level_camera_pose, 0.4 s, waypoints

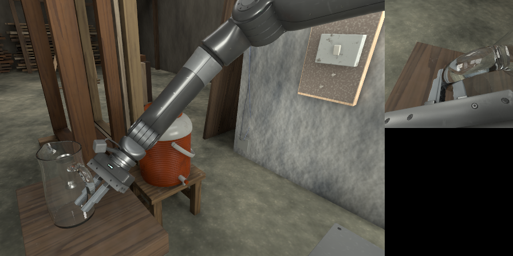R -257 396 430, -59 59 -55, -80 -35 48, 15. Camera 884, 1 40 92, 100 -2 0
R436599357441559445420465548015

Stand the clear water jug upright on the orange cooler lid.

R437563364435558451425462554000
